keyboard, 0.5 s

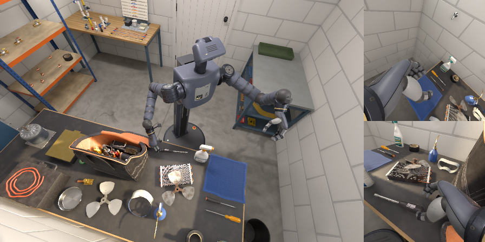R -112 1153 493, 50 87 -4, -6 -1 -100, 50, tips 15 15 124, 24 79 125, 7 79 126, -10 40 66, -22 39 60. L 522 711 388, -62 65 -44, -70 -22 68, 49, tips 15 -15 124, 21 -79 125, 4 -79 126, -12 -80 122, -27 -82 109. Base. Camera 1250, 4 84 54, 100 -5 0

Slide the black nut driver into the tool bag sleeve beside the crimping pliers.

R> d3 f15
